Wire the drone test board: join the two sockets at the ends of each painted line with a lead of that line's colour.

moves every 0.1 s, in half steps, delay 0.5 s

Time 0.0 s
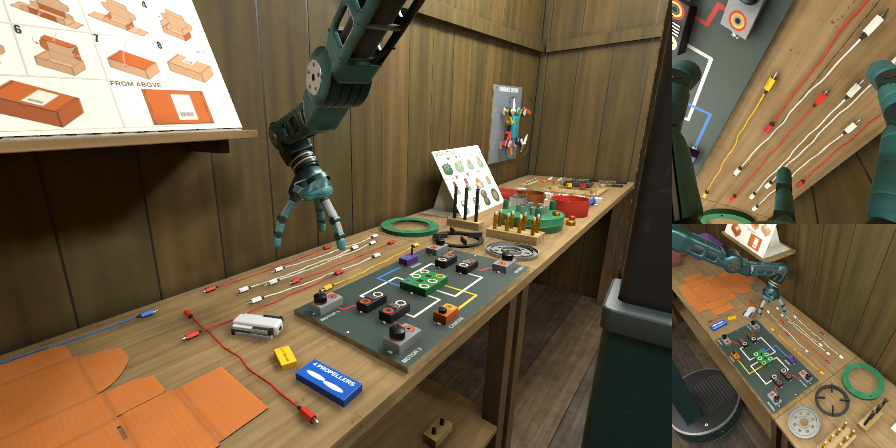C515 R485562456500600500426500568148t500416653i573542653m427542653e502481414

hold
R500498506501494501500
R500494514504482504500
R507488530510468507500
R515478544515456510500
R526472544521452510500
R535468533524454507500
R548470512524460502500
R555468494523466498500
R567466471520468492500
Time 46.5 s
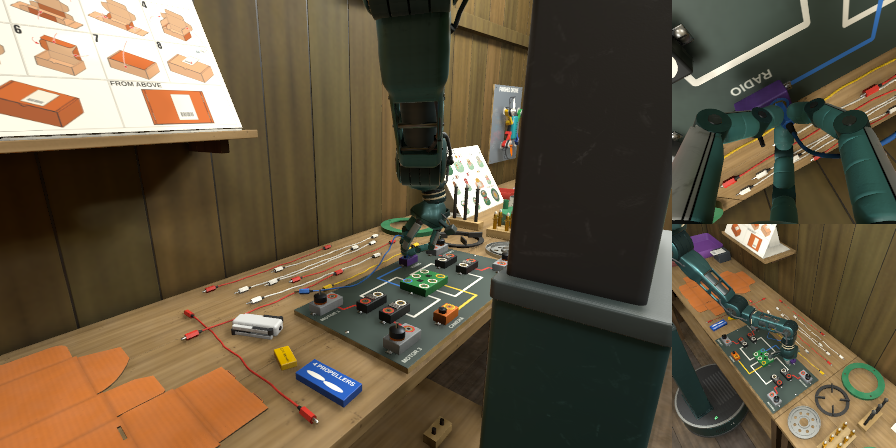C515 R547585490453588508413452509005t500491648i510506650m491505650e539517425

hold
Ri499499499m501499499
R500498500
R500494500
R500490500t500502499
R500486500i498499498m502499498
R500484500
R500488500
Ri500500501m500500501
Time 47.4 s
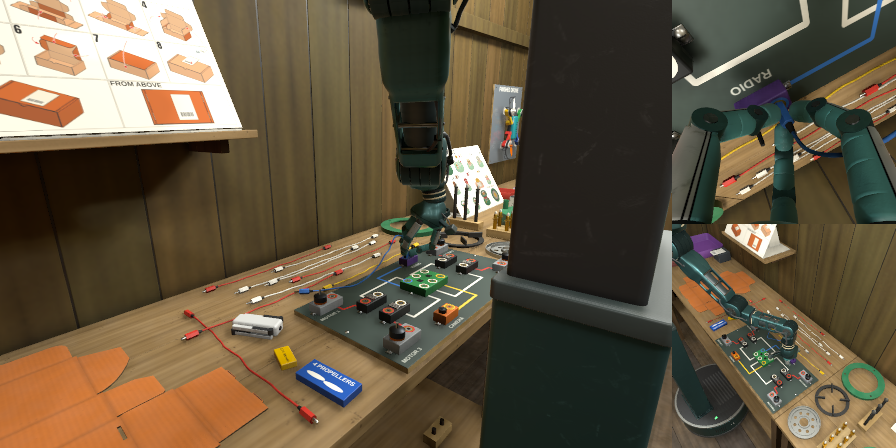C515 R547584490453588508413452509010t500488649i513507651m488507651e539517424

hold
Rm499500501
hold
R499490499e499490499
R499474499e499474499
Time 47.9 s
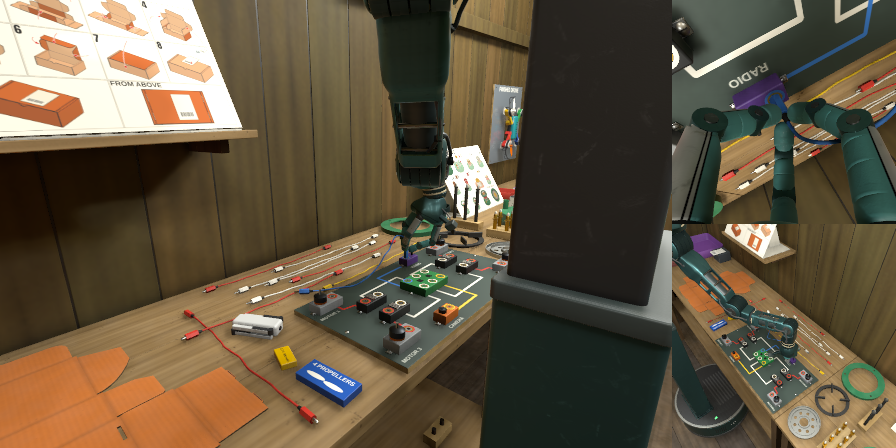C515 R547581490453588508413452509007t500489648i511506650m490506649e539517424

R500458500t500499501i502501500m498501500e500460500
R500448500t500496503i503502501m496502501e500456500
R500448500t500494503i504502501e500456500
R500452500t500494503i503502501m497502502e500456500
R499466499e500456500
R500480500m498501501e500466500
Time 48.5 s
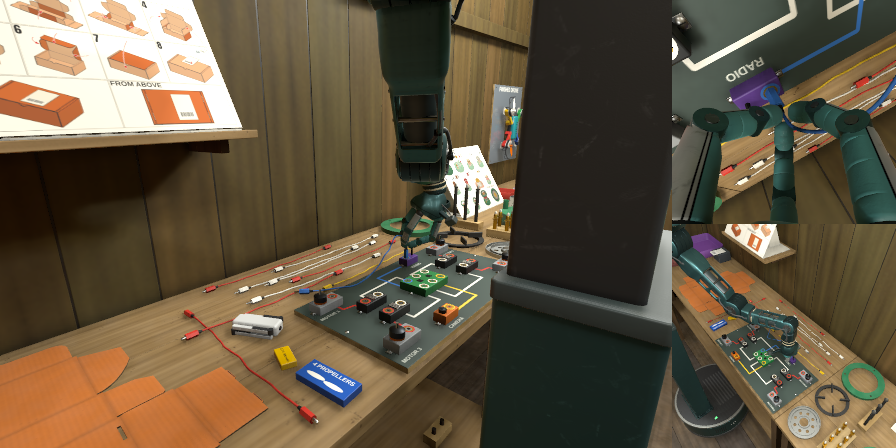C515 R547578490453588508413452509008t500490648i512507651m489506650e539515424

hold
Rt500499500
R500500500
hold
R500496500t500501500i500500501m501499500
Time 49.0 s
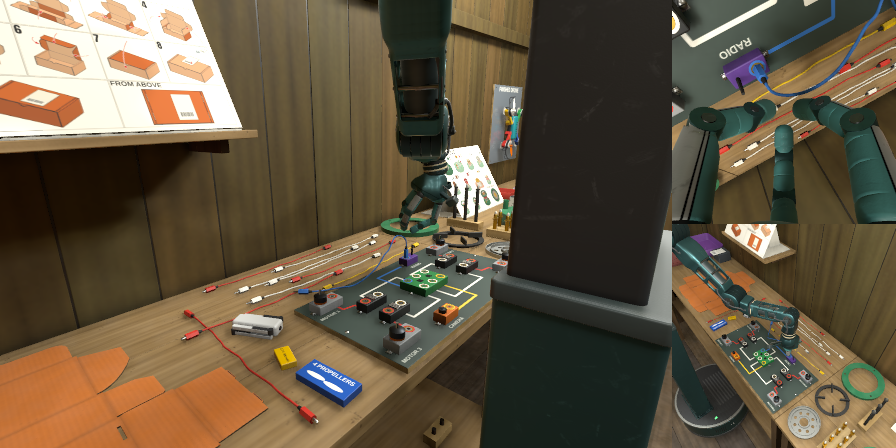C515 R547566490453588508413452509019t500483652i516509652m485509652e539504424

R499460499501508504500t500502499i497498499m503498498
R497418497504522510500t500500501i499500500m501500500
R490428493508536517500t500502499i496498498m503498498
R480472486511548523500t500506497i492495496m508495496
R472504480515556527500t500500501i501500501m499500501
R466512477519556526500t500498502
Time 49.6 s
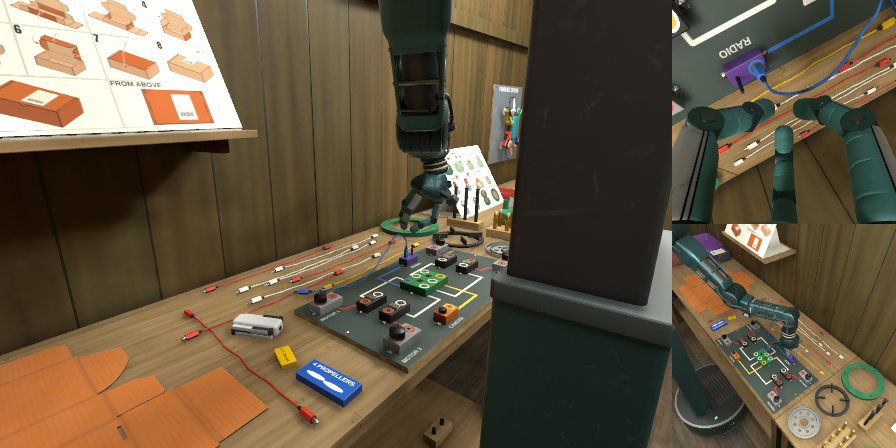C515 R547566490453588508413452509020t500482652i516509652m484509652e539502424

R462514475519556526500
R458514474515556527500
R455516471509556530500
R454516470505554531500
R452516471499554534500
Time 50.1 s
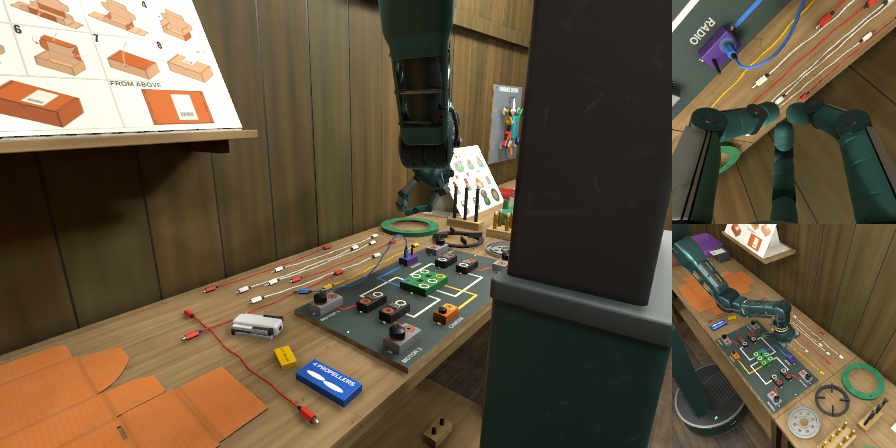C515 R543555489447579532428439532009t500486651i510506650m490506650e539510415

R452516471497554537500
R451518470491552537500
R450518468487550538500
R448518470482548539500
R448518470478546541500
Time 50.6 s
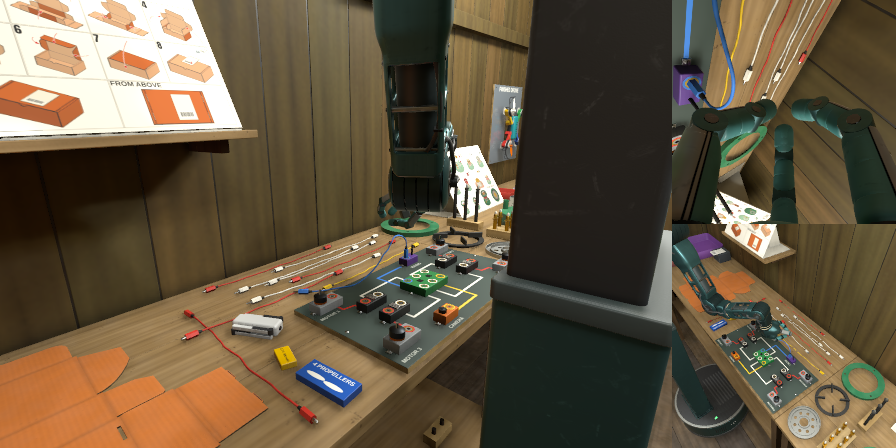C515 R533558483455561565466421551017t500483653i515508653m485508652e531523393

R450518471474544539500
R450518471471542536500
R451518472468540536500
R451520472466540536500
R454520472461538535500
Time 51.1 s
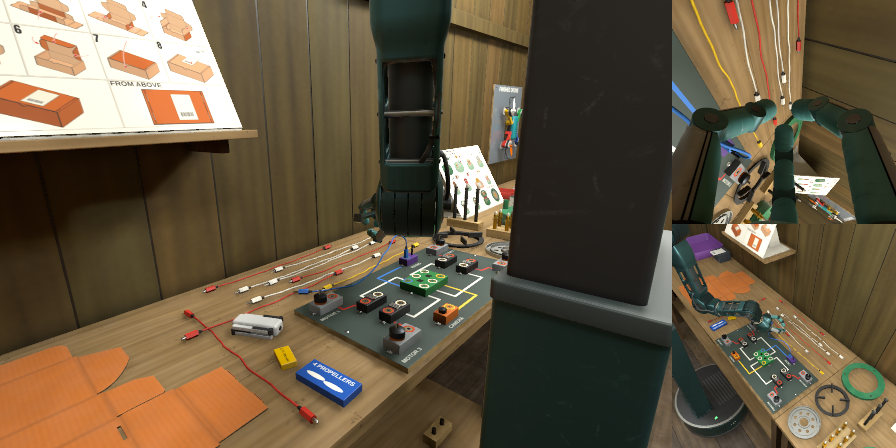C515 R520562475470556578518424562017t500483653i515508653m485508652e524527378

R455520474458536532500
R458518477456536532500
R461520480454534530500
R464522480451534528500
R465522481452532525500
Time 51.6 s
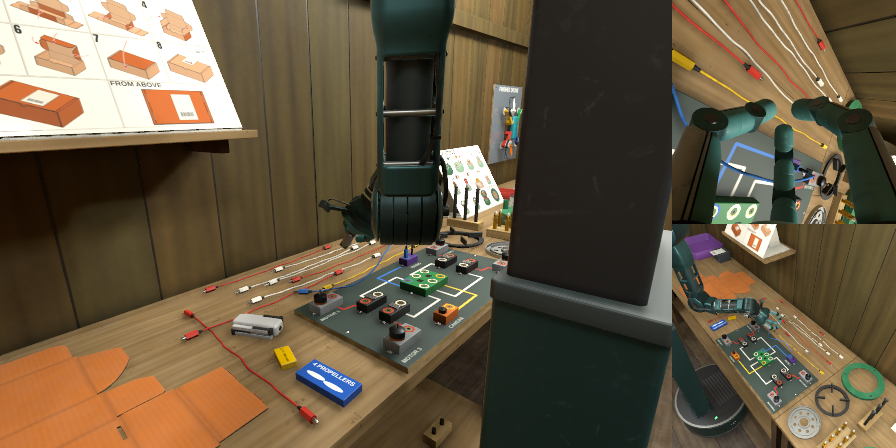C515 R507567468479567571563454562017t500483653i515508653m485508652e522528373

R469522483449532522500
R472522485447530520500
R478524488446530519500
R482524490447532518500
R490522493456528512500
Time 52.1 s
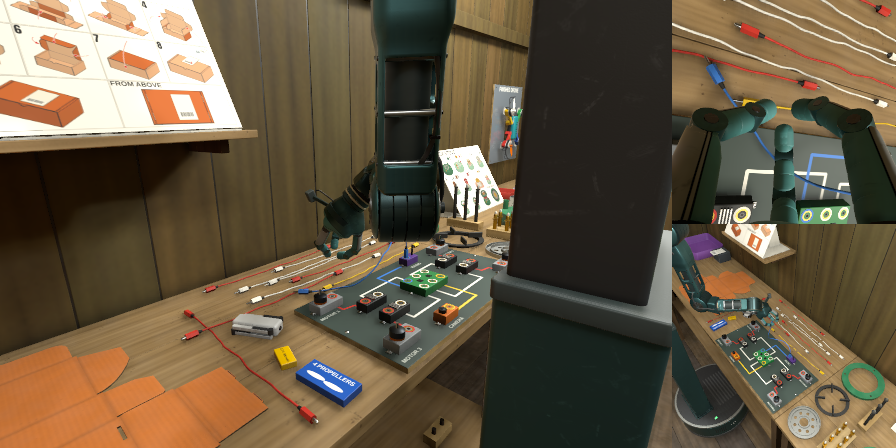C515 R496573461477585547588497547017t500483653i515508653m485508652e521528376

R494518497467522509500
R499510499482512504500
hold
hold
R473532498500514500500
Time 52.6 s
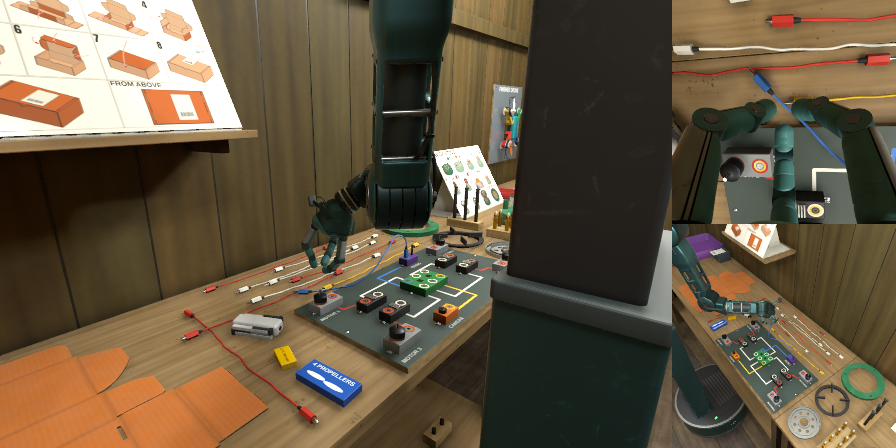C515 R489579456470595512595528515017t500483653i515508653m485508652e522526386

R451562498500526500500
R456562495500520500500
R480538500
R496522501
R500514500
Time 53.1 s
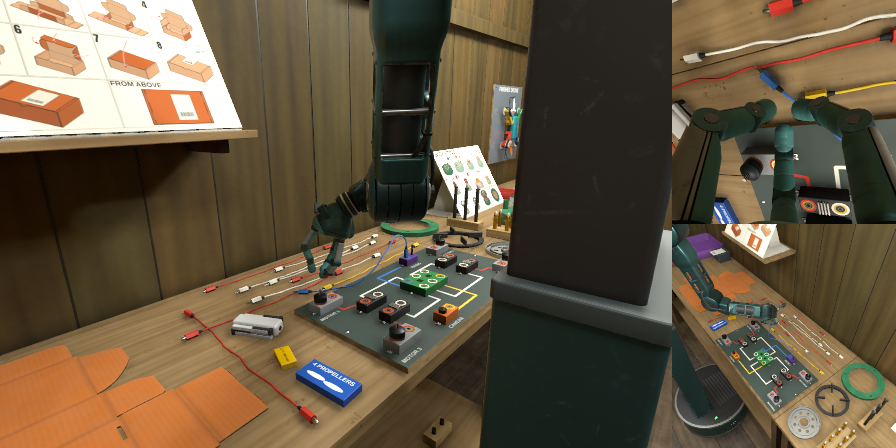C515 R489581455467594500594533500017t500483653i515508653m485508652e522525390

R494510500
R489510500
R484510501
R486510500t500502500i497498500m502499500
R489508500t500499500i496498500m504498500
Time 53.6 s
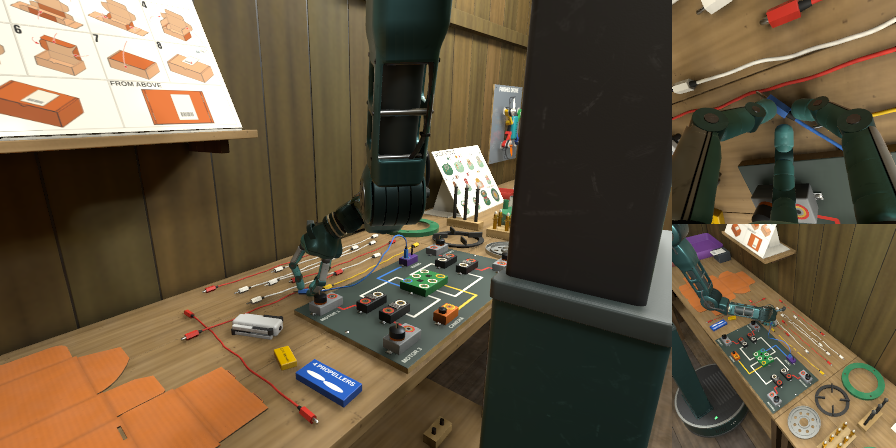C515 R481593455467594504594533489017t500483653i515508653m485508652e520525388

R492508500i501500501
R492508500t500504499i494496497m506497497
R492508500
R493506498
R496502499i495497497
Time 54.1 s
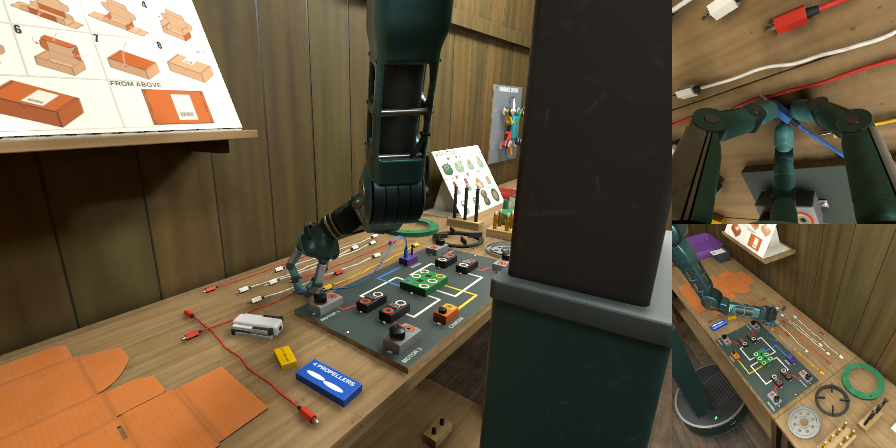C515 R479593456467594505593534489015t500485652i513508652m486508652e519525388

R499498499
R499490499
R499476499
R499464499t500502499i495497498m505497498
R500456500t500503499i494497497m506497497
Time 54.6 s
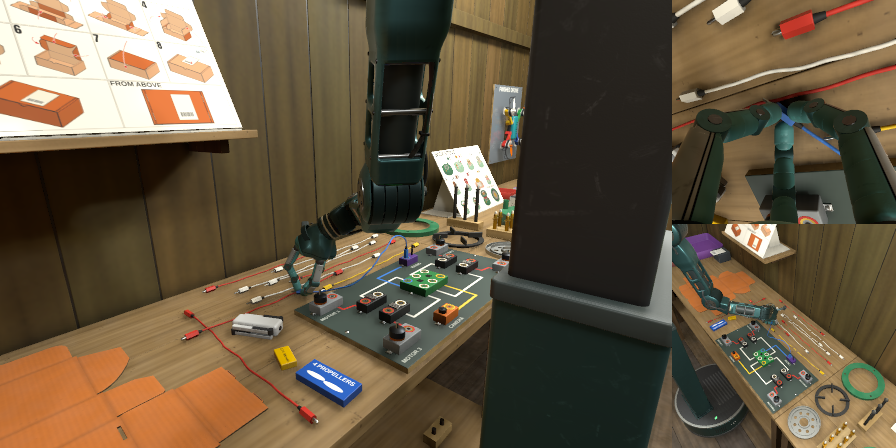C515 R478593456467594505594534489008t500489650i511506652m489506651e519525389

R501456499t500504498i493496496m507496496
R500470500i492495496m508496496
Rt500505497i491495495m509495495
Rt500506497i490494494m510494494
Ri489494494m511494494
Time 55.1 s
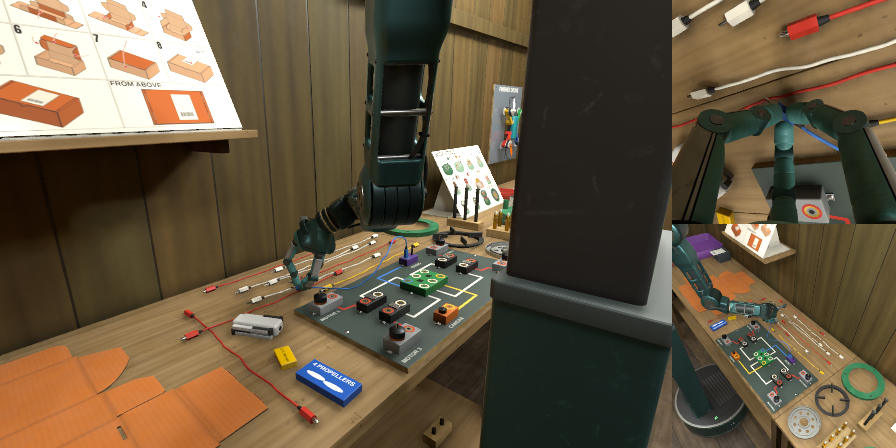C515 R477589456467594504594533489006t500489651i510506651m490506651e519525387

Rt500507496i488493493m512493493
Rt500508496i487492492m513493492
Rt500509495i486492491m514492491
Ri485491491m515491491
Rt500510495i484491490m516491490
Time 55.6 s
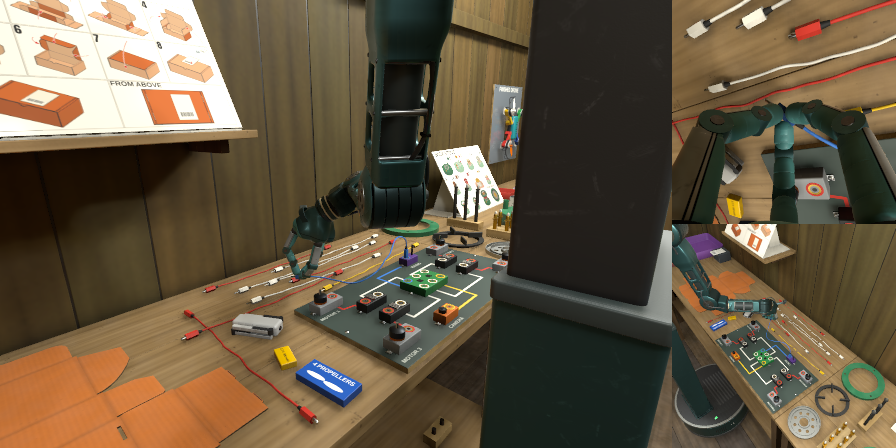C515 R477583456467594504594533489005t500490650i509505651m490506651e519526386

Rt500509495i483490489m517490489
Rt500509495i482490488m518490488
Rt500509494i481489487m518489487
Rt500510494i480489486m519489487
Rt500511493i479488485m520488485
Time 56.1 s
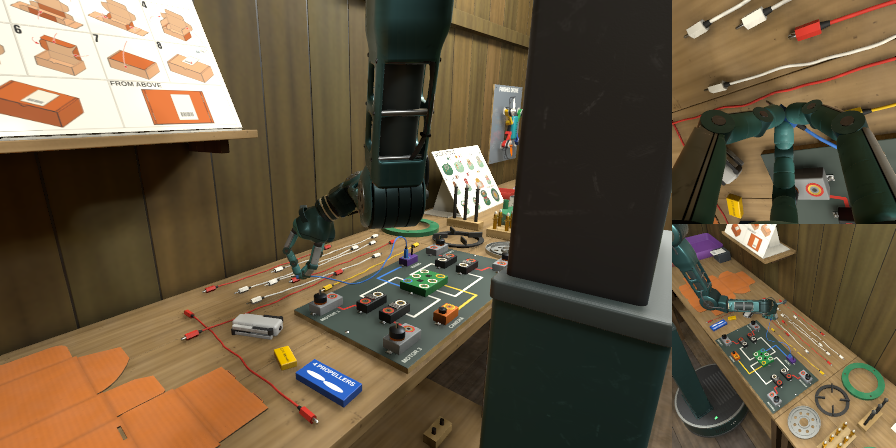C515 R477583456467594504594533489004t500492649i509505651m490506651e519526386

Rt500512492i479488484m521488484
Ri478487483m522487484
R500504489t500513491i477487482m523487482
R496512467t500514491i476486481m524486482
R495522457m525486481
R496530470t500515490i474485479m525485480
R499534490t500516489m526485479
R499536501i473484478m527484478
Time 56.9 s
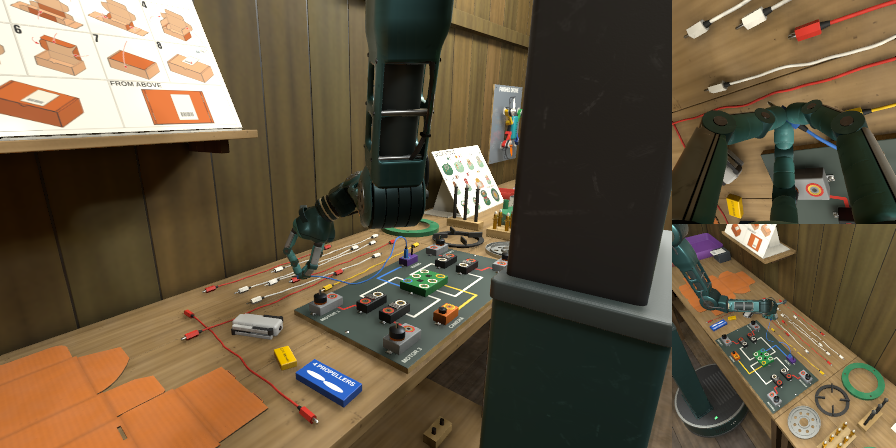C515 R477583456467594504594533489002t500493649i509505651m490506651e519526386

R500528503t500517488i472484476m528484477
Rt500518488m529484476
R501504499t500518487i471483474m529483475
Rt500519487i470483474m530483474
Rt500519486i469482472m531482473
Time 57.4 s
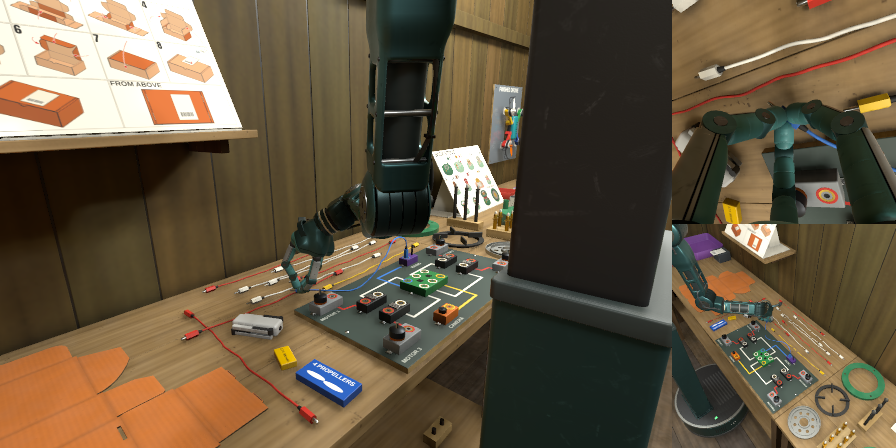C515 R477590449467594504594533489002t500494649i509505651m490506651e519527381

hold
Rt500513491i475486480m525486480
Rt500499499i492495494m509495494
Rt500487504i506503501m495503501
Rt500485505i508505502m492505502
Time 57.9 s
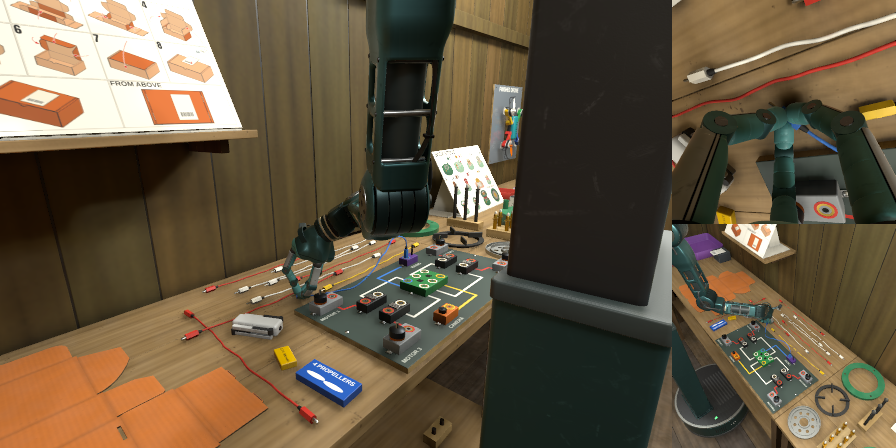C515 R477592449467594504594533489001t500495648i509505651m491505651e519527382

Rt500488504i509505502m491505502
Rt500496501i505503501m495503501
Rm499501500
R499498501
R500488500i499500500
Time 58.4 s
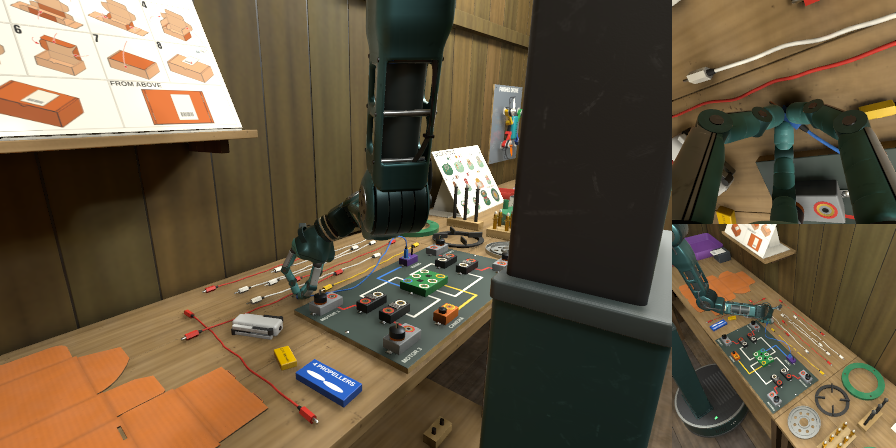C515 R477592449467594504594533489009t500487650i511506651m489507651e519527382

R500476500
R500462500
R501450499t500503500i498499500m502499500
R516430496t500503499i497498499m503498499
R534420489t500508496i490494495m510494495
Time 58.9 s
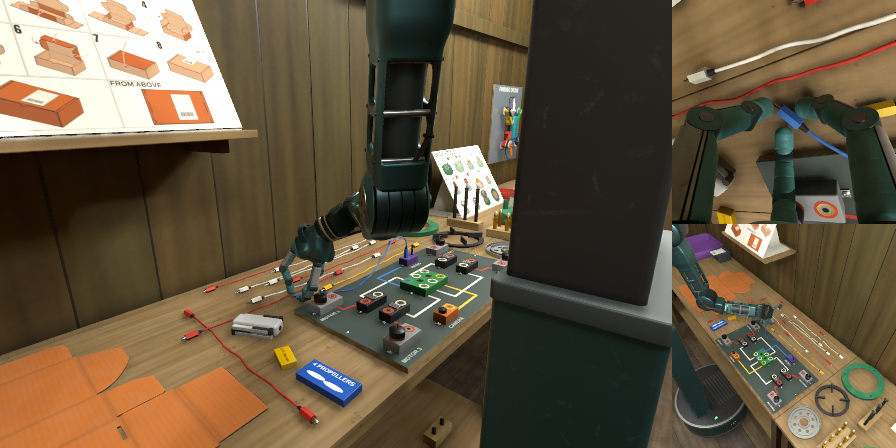C515 R477592449467594504594533489024t500480653i518510652m482510652e519527382

R547466485t500501500i499499500m501500500
R551530484499500501500t500504499i495497498m505497498
R536546488t500507497i492495496m508495496
R514524495t500497501i503502502m497502502
hold
